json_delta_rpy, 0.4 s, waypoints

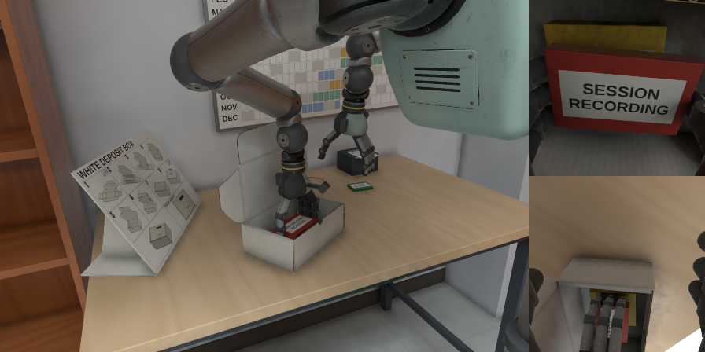R 500 -179 172, 13 5 -99, -93 -35 -14, 125, tips 0 -72 144, 23 70 146, 0 71 146, -23 71 146. L 472 25 54, -1 0 -100, -29 96 0, 104, tips 0 64 145, 23 -57 146, 0 -58 146, -23 -58 147. Base. Camera -210 558 511, 79 -51 -35, -56 -83 -6

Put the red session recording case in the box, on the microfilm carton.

{"right": {"position": {"x": -0.2, "y": 0.1, "z": 0.2}, "rotation": {"roll": -0.1, "pitch": 0.0, "yaw": 0.0}, "thumb": {"thumb_x": 0.0, "thumb_y": 0.1, "thumb_z": 0.1}, "index": {"index_x": 0.0, "index_y": -0.1, "index_z": 0.1}, "middle": {"middle_x": 0.0, "middle_y": -0.9, "middle_z": 0.1}, "ring": {"ring_x": 0.0, "ring_y": -0.9, "ring_z": 0.1}}, "left": {"position": {"x": -0.2, "y": 0.0, "z": -16.8}, "rotation": {"roll": -0.1, "pitch": -0.1, "yaw": 0.0}, "grip": 0.71, "thumb": {"thumb_x": 0.0, "thumb_y": -10.0, "thumb_z": 2.0}, "index": {"index_x": 0.0, "index_y": 6.0, "index_z": 1.0}, "middle": {"middle_x": 0.0, "middle_y": 6.0, "middle_z": 1.0}, "ring": {"ring_x": 0.0, "ring_y": 5.0, "ring_z": 1.0}}, "base": {"forward": 0.0, "left": -0.1, "turn_left": 0.0}}
